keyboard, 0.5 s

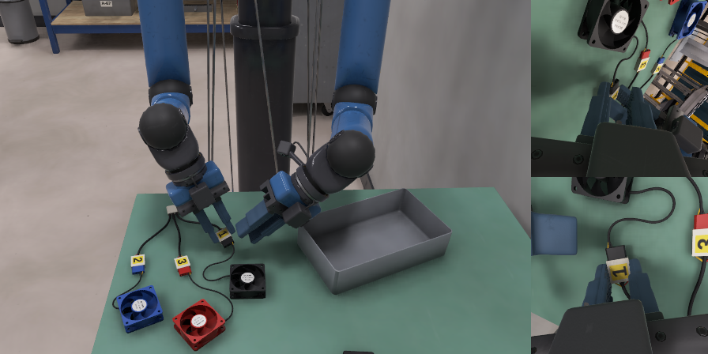R -77 596 640, 38 92 -11, -86 31 -40, 23. L -24 567 607, -73 68 -7, -64 -71 -29, 22. Camera 631, 0 60 80, 100 -1 0

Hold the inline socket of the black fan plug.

R> a4 r5 s2 i9 q1 l21 x23 L> a4 f3 s1 e1
